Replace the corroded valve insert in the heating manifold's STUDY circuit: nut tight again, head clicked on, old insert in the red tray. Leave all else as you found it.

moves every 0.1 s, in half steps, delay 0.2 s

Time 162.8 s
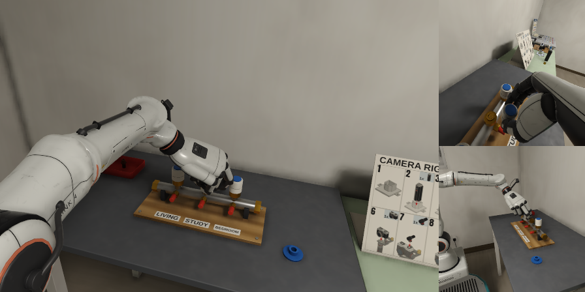C526 R498609420505592539599500488030t521539676i535590678m510592678r485561579l469560572e449548285

R497510531502494499500
R501520513
R501522502t505541485i496479493m498479491
hold
R500504496t504535488i496482494m498482493l500500499
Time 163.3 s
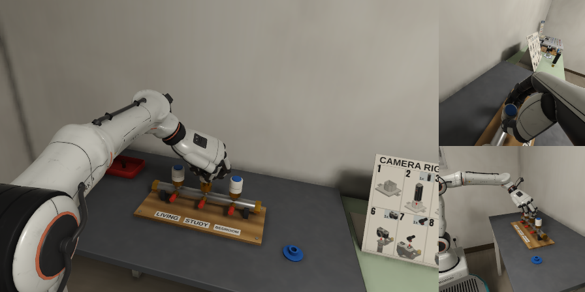C526 R497610430503592540600500492030t521539676i535590678m510592678r485561579l469560572e450550295

Rt504531490i497484495m499484494
R501502497
Rl501500500
hold
R501502497
R504504499
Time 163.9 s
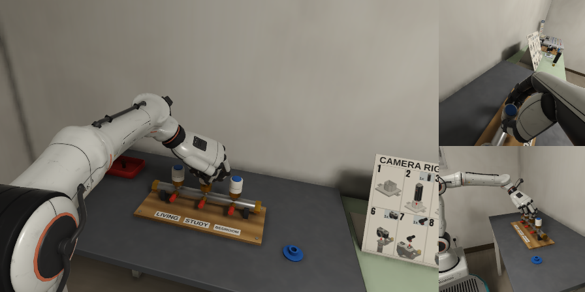C526 R497611430503591541600500492030t522539676i534591678m509592678r485562579l468560571e450549295

R504508499
R504510499
R501512497502506499500
R499512496502520499500
R497514499500528500500t503535488i497481493m499482492
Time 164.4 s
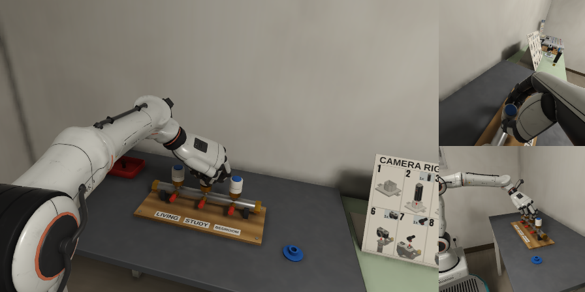C526 R497612430503591541600500492030t522539676i534591678m509591678r485562579l468560572e450549295

R496514500499532503500t503539486i496479493m499480492
R496512500499526503500t503544483i496477491m499479490
Ri496477492
hold
hold
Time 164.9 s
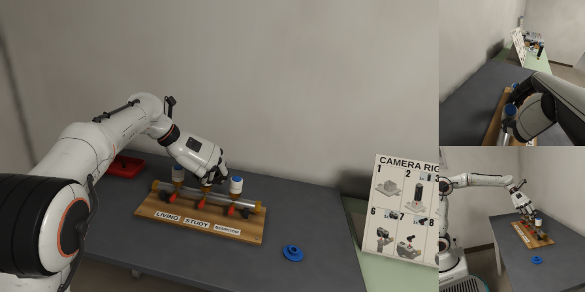C526 R497612430513591540595500469030t522539676i534590678m508591677r485562579l468560572e450551303

R499504496498488501500
R500498496498474501500
R500498496501468502500
R503498497503470501500
R503502497502482499500
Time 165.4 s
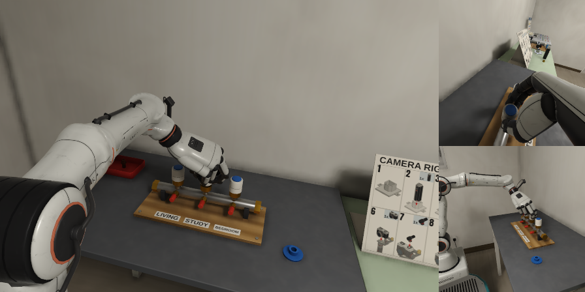C526 R497612430508591540598500482030t521539676i533590678m508591677r485562579l468560572e450551301

R500506496
R499510496500512500500
R497508499501526502500t504537487i497480493m500482493r500500499
R498508501500532500500t503533489i498483494m500484494
R496504500500530500500t504537487i497480493m500482493
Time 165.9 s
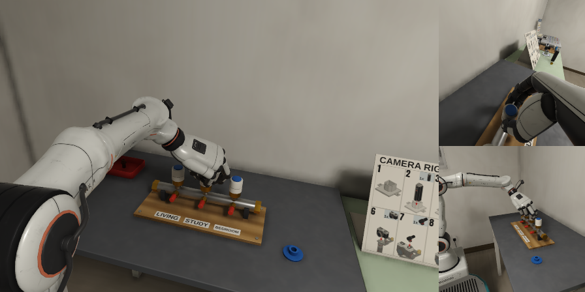C526 R497613430506591541599500486030t521539676i533590678m508591677r485562579l468560572e450550296

R497504499500520500500t504541484i497478492m499480491
Rt505543483i496477492m499478491
hold
hold
R499512498r500500501
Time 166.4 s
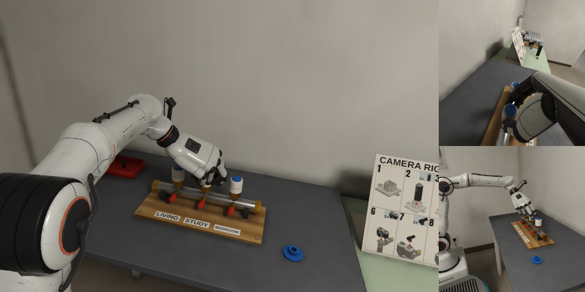C526 R497613430513591539595500469030t521539676i534590678m509591677r485561579l468560571e450551304

R499520498
R501528497
R501532497
R502524499
R500512500
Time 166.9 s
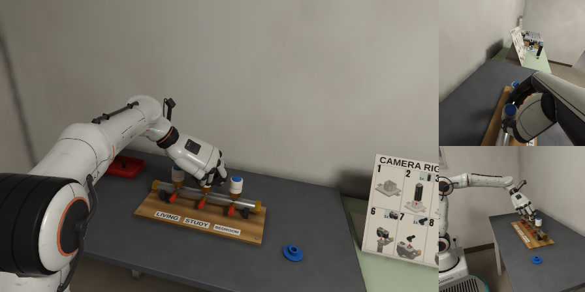C526 R497614430514591540595499469030t522539676i534590678m509591677r486561580l469560572e450551304

R500502500
R501494497
R501492497
hold
hold
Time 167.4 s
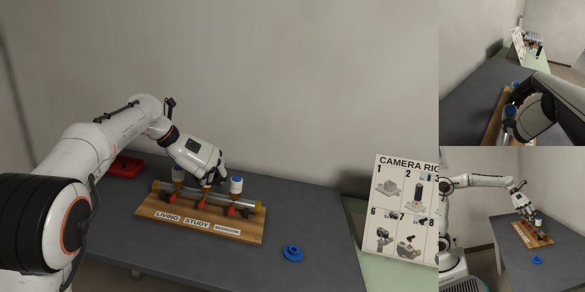C526 R497614430513591538595499469030t521539676i534590678m509591677r486561580l469560572e450552304

R501498497t502523494i498489497m500489496
R501500497t501500500i501500500m500499500
R501502497t500499500i500501500m500501500
Rt500499500i500502500m500502500
R499502498t500499500i499502500m500502500
R499500498
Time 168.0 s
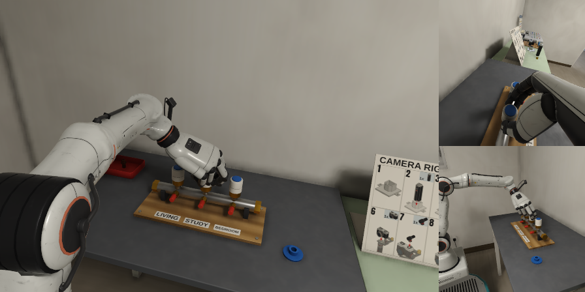C526 R497614430513591539595500469035t521536677i534592678m509593678r486561580l469560572e450551304

R499486498t500495500i500507500m500507500r500499502l500499502
R500468496t500498500i500504500m500505500r500500504
R500446489500496500500t500494500i500508500m500510500r500497508l501497507
R496432480499492498500t501491500i500511500m500511500r500498505l502496506
R491430461498486494500t501488500i500514500m500512500r500496506l501498507
R486438443498478490500r500497505l500500504
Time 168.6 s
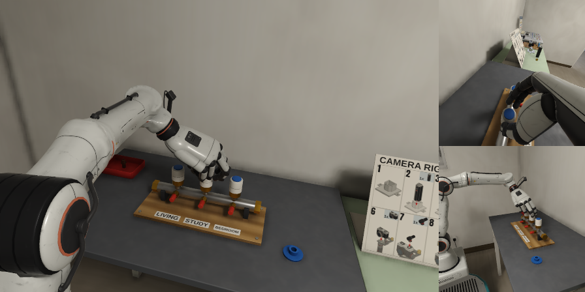C526 R497606430513591539595500470045t521533677i534599678m509601678r486560584l468558575e450551303

R485446433498472488500t500495500m500503500l500501504
R483450429498470488500i500501500r500500503
R485456435498474490500r500501502l501500502
R489466444497478493500r500501502
R493476460498484494500l501499501
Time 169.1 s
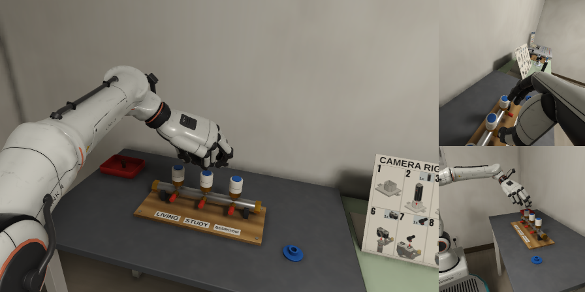C526 R493591417512591540599492489070t522521677i534612678m509612678r486556591l469556582e449548281

R494484472499490496500
R497494486
R500498494500498500500
R501502497
hold
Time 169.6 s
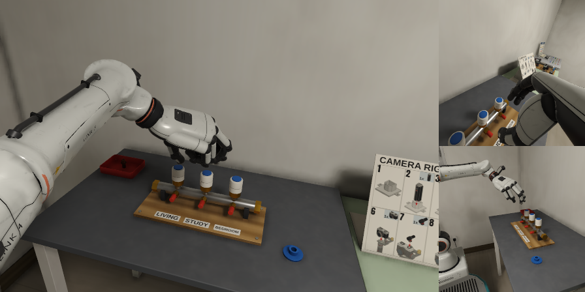C526 R490583406511591541599485506070t521521677i534612678m509612678r486557593l470556584e448549268

hold
hold
hold
hold
hold
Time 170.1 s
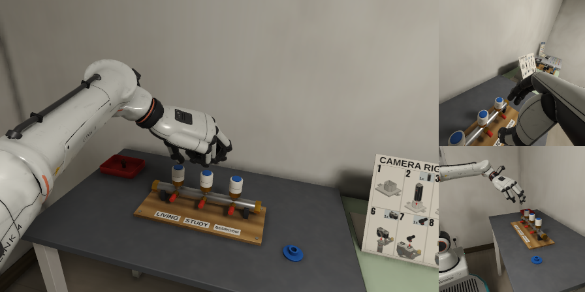C526 R490583406511591541599485506070t521521677i534612678m509612678r486557594l470556584e448549267

hold
hold
hold
hold
hold
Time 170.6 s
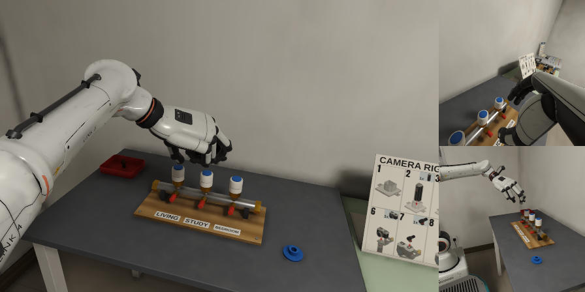C526 R490583406511591541599485506070t521521677i534612678m509612678r486557594l470556584e448549267

done
